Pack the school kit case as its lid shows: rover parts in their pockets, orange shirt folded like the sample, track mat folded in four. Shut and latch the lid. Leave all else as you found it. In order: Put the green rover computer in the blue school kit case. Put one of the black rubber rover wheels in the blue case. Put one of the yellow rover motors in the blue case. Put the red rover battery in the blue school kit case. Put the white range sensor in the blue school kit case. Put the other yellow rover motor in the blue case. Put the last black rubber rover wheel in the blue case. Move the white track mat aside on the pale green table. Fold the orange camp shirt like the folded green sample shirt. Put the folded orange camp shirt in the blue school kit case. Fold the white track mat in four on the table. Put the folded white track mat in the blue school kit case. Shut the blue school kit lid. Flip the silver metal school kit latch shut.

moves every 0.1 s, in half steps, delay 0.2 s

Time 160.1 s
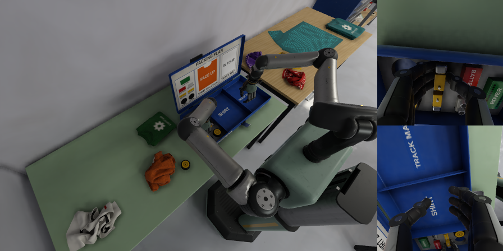C558 R604724453500600500553500415034t500473645i523525647m500525647r477525647e671628432 L531754399500600500434500575017t500518645i523483647m500483647r477483646e506645338

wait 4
Lt500491497r500505498
Lt500496498i500503499m500502499r500502499
Lt500501500i500499500m500499500r500499500
hold
Li500499500m500499500r500499500
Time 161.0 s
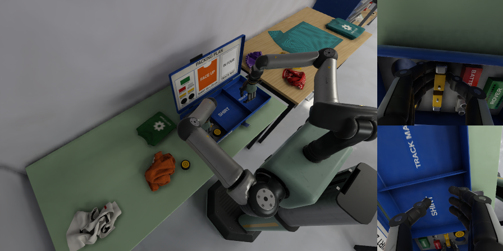C558 R604723453500600500553500415034t500473645i523525647m500525647r477525647e671628432 L531754399500600500434500575019t500519645i523483647m500483647r477483646e506645338

Lt500501500i500499500m500499500r500499500
Lt500502500i500498500m500498500r500498500
Lt500505500i500494500m500495500r500496500
Lt500505500
Lt500503500
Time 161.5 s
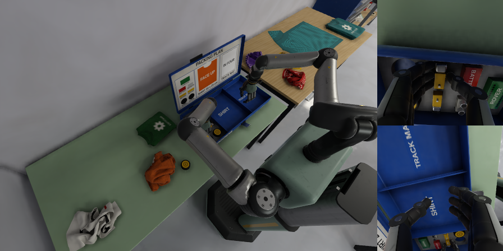C558 R604723453500600500553500415034t500473645i523525647m500525647r477525647e671628432 L531754399500600500434500575024t500522645i523480647m500480647r477480647e506645338

Li500499500
Lr500499500
hold
L501476496
L501444496
L501426496
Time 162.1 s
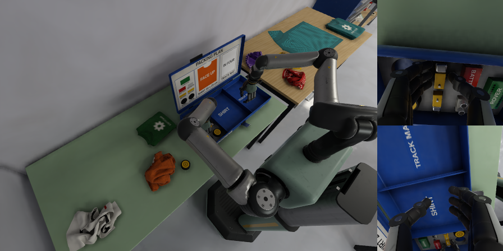C558 R604724453500600500553500415034t500473645i523525647m500525647r477525647e671628432 L531753398500600500434500575030t500525645i523477647m500477647r477477647e505644337

L501424496500502500500
L500446497
L501478496
L500496497
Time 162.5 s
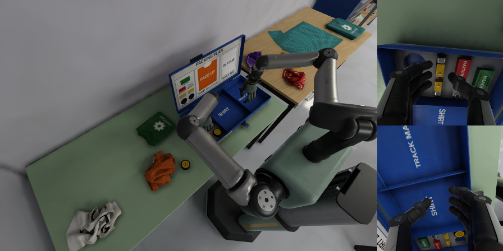C558 R605723452500600500553500415034t500473645i523525647m500525647r477525647e671628432 L531738398500600500435500576030t500525645i523477647m500477647r477477647e505635334

hold
hold
hold
L495496484500486500500t500502500i500498500m500498500r500498500
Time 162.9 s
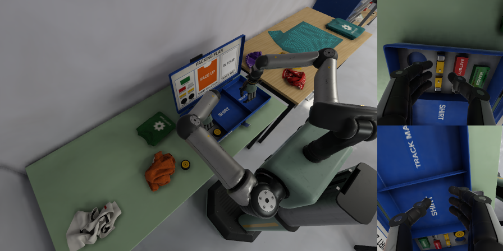C558 R604724453500600500553500415034t500473645i523525647m500525647r477525647e671628432 L531737398500600500435500576030t500525645i523477647m500477647r477477647e505635334

L489494474501472498500t500506500i500495500m500494500r500494500
L486494472503470500500t500509500i500491500m500491500r500491500
L487494470500470500500t500511500i500489500m500490500r500489500
L487494470500468500500t500512500i500489500m500489500r500489500
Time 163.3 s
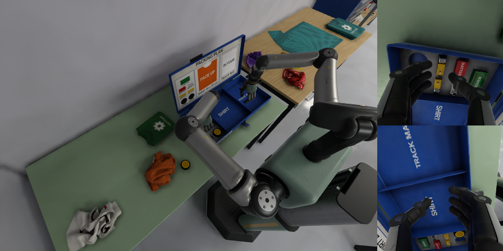C558 R605724453500600500553500415034t500473645i523525647m500525647r477525647e671628432 L530736395500600500425500566037t500528645i523474647m500473647r477473647e501636331

L488496473500468500500t500512500i500489500m500489500r500489500
L489494472500468500500t500512500i500488500m500488500r500489500e486496479
L487494470500470500500t500510500i500490500m500490500r500491500e486498479
L486494472500470500500r500494500e484502478
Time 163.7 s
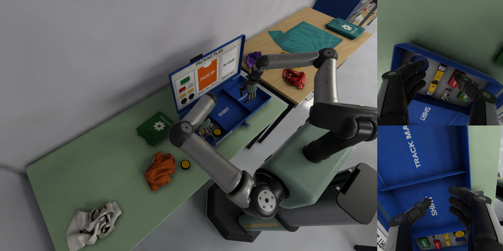C558 R605724453500600500553500415034t500473645i523525647m500525647r477525647e671628432 L527736389500600500411500546063t500541645i523460647m500460647r477460647e497636325

L487494470500468500500e487492478
L487494470500468500500e493482480
L488494473500470500500e490486477
L489494472500470500500
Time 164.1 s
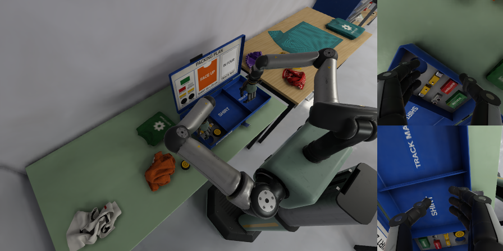C558 R604723453500600500553500415034t500473645i523525647m500525647r477525647e671628432 L524735383500600500403500524078t500548645i523453647m500452647r477453647e494634320

L487494470500468500500
L486494472500468500500
L486494472500470500500
L487494470500470500500
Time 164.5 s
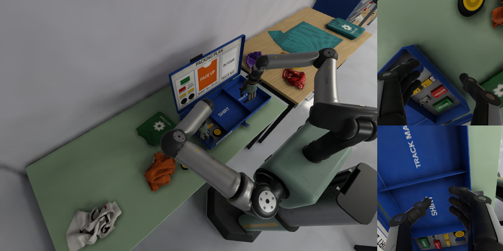C558 R605723453500600500553500415034t500473645i523525647m500525647r477525647e671628432 L521734378500600500400500500079t500549645i523452647m500452647r477453647e491634314

L489496472501470498500e491492476
L489496472501468498500e497480478
L489494472500468500500e496486479
L489498472500470500500
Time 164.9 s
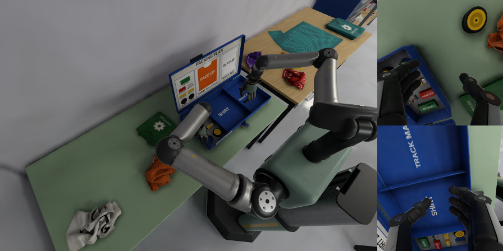C558 R604723452500600500553500415034t500473645i523525647m500525647r477525647e671628432 L518733372500600501403500476079t500549645i523452647m500452647r477453647e489632308

L487504470500470500500
L487508470500468500500
L488508473500468500500
L489506472500470500500
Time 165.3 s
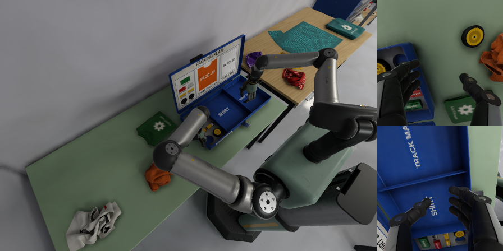C558 R604723452500600500553500415034t500473645i523525647m500525647r477525647e671628432 L515733366500600500411500454079t500549645i523452647m500452647r477453647e486633303

L489506472500470500500
L489506472500468500500
L487508470500468500500
L489508472500468500500
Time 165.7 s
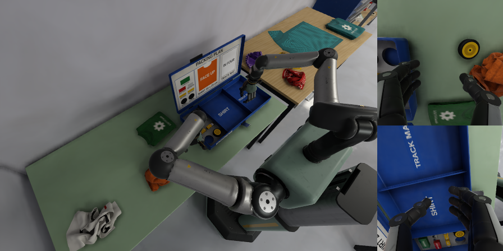C558 R604723452500600500553500415034t500473645i523525647m500525647r477525647e671628432 L513735360500600500425500434079t500549645i523452647m500452647r477453647e484635297

L489506472500468500500e494504478
L489506472500470500500
L489506472500470500500
L489508472500468500500
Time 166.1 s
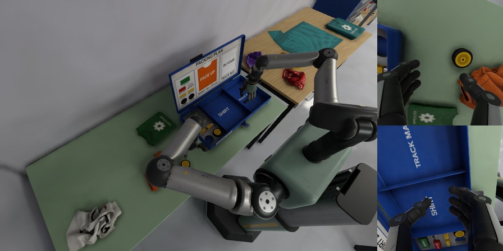C558 R604723452500600500553500415034t500473645i523525647m500525647r477525647e671628432 L510736354500600500444500417079t500549645i523452647m500452647r477453647e482637291

L488506473500468500500
L489506472500468500500
L489506472500468500500
L489506472500470500500
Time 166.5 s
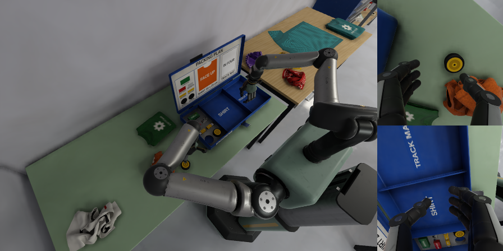C558 R604723452500600500553500415034t500473645i523525647m500525647r477525647e671628432 L507738349500600500465500406079t500549645i523452647m500452647r477453647e480639285

L489506472500470500500
L489508472500468500500e498504473
L489508474502470501500
L495502484502482501500
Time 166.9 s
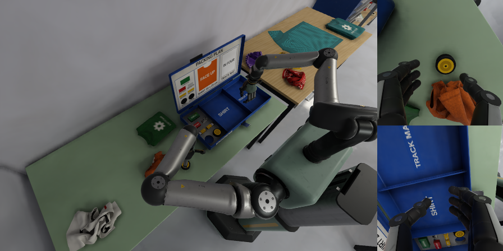C558 R604723452500600500553500415034t500473645i523525647m500525647r477525647e671628432 L504740343500600500489500401079t500549645i523452647m500452647r477453647e480641278

L500500493500494500500
hold
L500498500
Lt500499500i500501500m500501500r500501500
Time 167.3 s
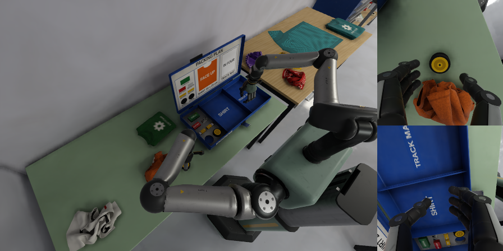C558 R604723452500600500553500415034t500473645i523525647m500525647r477525647e671628432 L503741340500600500501500400079t500549645i523452647m500452647r477453647e479642276

L501502498t500497500
L501508498t500493500i500502500m500503500r500503500
L501510498t500500499i500499500m500500499r500500499
L501510498t500502500i500501500m500501500
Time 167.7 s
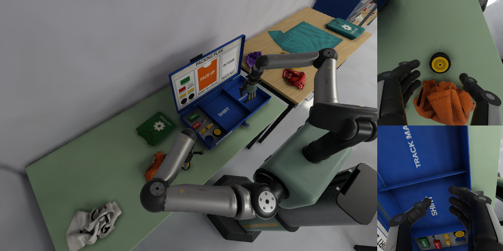C558 R604723452500600500553500415034t500473645i523525647m500525647r477525647e671628432 L503741340500600500500500400077t500547645i523453647m500453647r477453647e479642276

L500510500r500499500
L502510501
L503510500
L501510498500502500500
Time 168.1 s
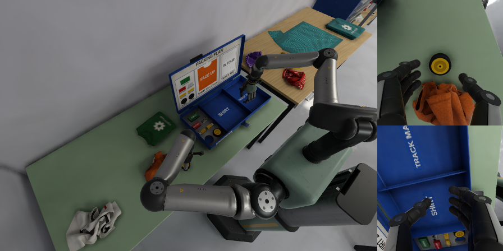C558 R604723452500600500553500415034t500473645i523525647m500525647r477525647e671628432 L503744340500600500500500400076t500547645i523454647m500454647r477454646e479644277

L501510498
L500510500
L500510500
L503510500
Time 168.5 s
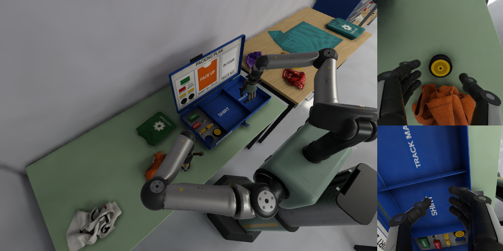C558 R604723452500600500553500415034t500473645i523525647m500525647r477525647e671628432 L503747341500600500499500400076t500548645i523454647m500454647r477454647e479645278

L503510500
L501510498
L501510498
L500510500
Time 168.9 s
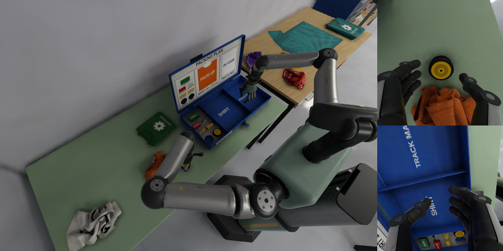C558 R604723452500600500553500415034t500473645i523525647m500525647r477525647e671628432 L503749341500600500499500400076t500548645i523454647m500454647r477454647e479646279

L500510500
L501508498
L501508498
L501510498
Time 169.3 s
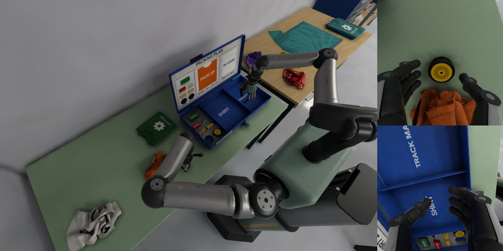C558 R604723452500600500553500415034t500473645i523525647m500525647r477525647e671628432 L503752341500600500499500400076t500548645i523454647m500454647r477454647e479648279

L501512498
L501510498
L501508498
L501508498
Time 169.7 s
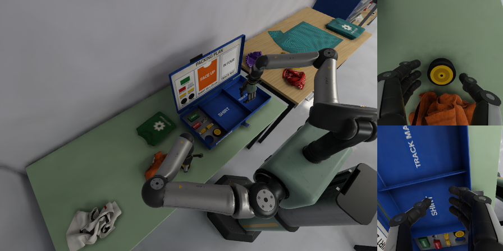C558 R604723452500600500553500415034t500473645i523525647m500525647r477525647e671628432 L503754341500600500499500400076t500548645i523454647m500454647r477454647e479649280

hold
hold
hold
hold
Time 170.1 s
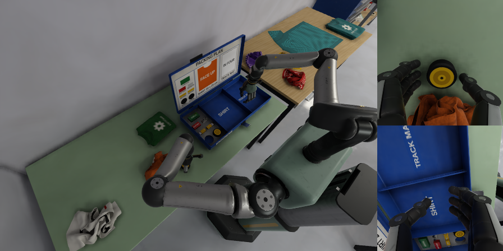C558 R604723452500600500553500415034t500473645i523525647m500525647r477525647e671628432 L503756341500600500499500400076t500548645i523454647m500454647r477454647e479650280

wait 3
Lt500497500i500502500m500503500r500503500
Lt500495500i500504500m500505500r500505500
Li500504500r500505500
Li500505500m500505500r500505500
Lt500496500i500505500m500505500r500505500
Lt500496500i500505500m500505500r500505500
Lt500495500i500505500m500505500r500505500
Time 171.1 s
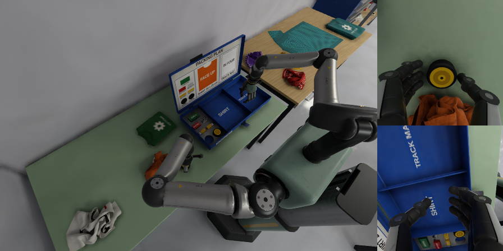C558 R604723452500600500553500415034t500473645i523525647m500525647r477525647e671628432 L503756341500600500499500400065t500543645i523460647m500461647r477460647e479650280

Lt500495500i500505500m500505500r500505500
Lt500495500i500505500m500505500r500505500
Lt500500499i500505500m500501500r500505500
Li500505500r500505500
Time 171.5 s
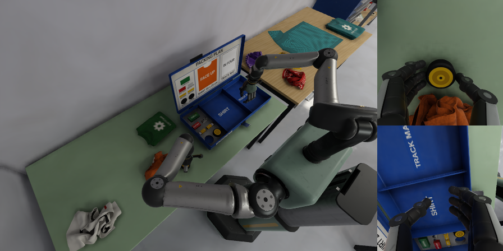C558 R604723452500600500553500415034t500473645i523525647m500525647r477525647e671628432 L503756341500600500499500400057t500539645i523465647m500465647r477466647e479650280

Lt500501500i500506500r500505500
Li500506500r500505500
Li500506500r500505500
Li500506500r500505500
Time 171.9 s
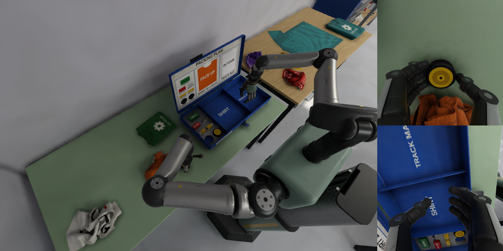C558 R604723452500600500553500415034t500473645i523525647m500525647r477525647e671628432 L503756341500600500499500400058t500541645i523472647m500465647r477472647e479650280

Li500506500r500505500
Lt500498499i500502499m500501499r500501499
L503486500t500492499i500503498m500504499r500502499
L503460502t500486498i500505498m500506499r500504499e503474502
L503438502t500485498i500507498m500506499r500506499
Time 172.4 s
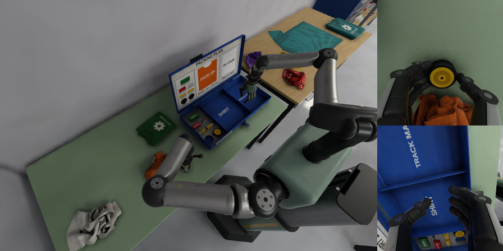C558 R604723452500600500553500415034t500473645i523525647m500525647r477525647e671628432 L503755341500600500499500400058t500541645i523475647m500466646r477475647e479649280

L504430501i500508498m500507499r500507498
L515440514r500508498
L535456537
L551466556498500499500t500486498e513464575
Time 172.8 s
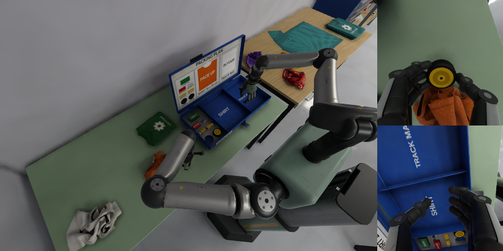C558 R604723452500600500553500415034t500473645i523525647m500525647r477525647e671628432 L504743342500600500500500400055t500539645i523475647m500467646r477475646e480642279

L557470561e522454584
L557476561e526464582
L555488559e525484579
L554496558e525494577
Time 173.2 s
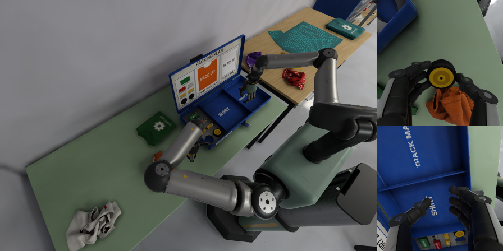C558 R604724453500600500553500415034t500473645i523525647m500525647r477525647e671628432 L515735354500600499499499400055t500539645i523475647m500467646r477475646e484634296

L554498561
L554498561
L554498561
L553498560
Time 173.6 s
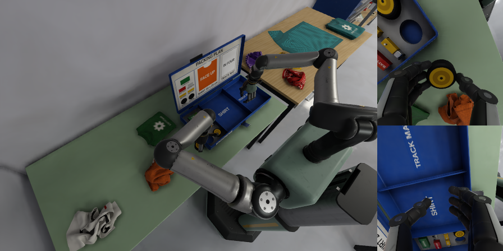C558 R604723452500600500553500415034t500473645i523525647m500525647r477525647e671628432 L527735368500600499499499400055t500539645i523475647m500467646r477475646e491633314

L554498558e542504567
L549508552e543508563
L537526541e531516546
L523530525503498500500
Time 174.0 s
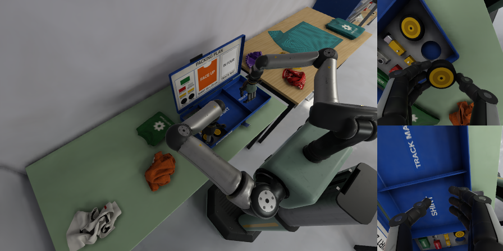C558 R604723453500600500553500415034t500473645i523525647m500525647r477525647e671628432 L539735382500600499499499400055t500539645i523475647m500467646r477475646e500634328

L508516509
L500502500501500498500
hold
hold
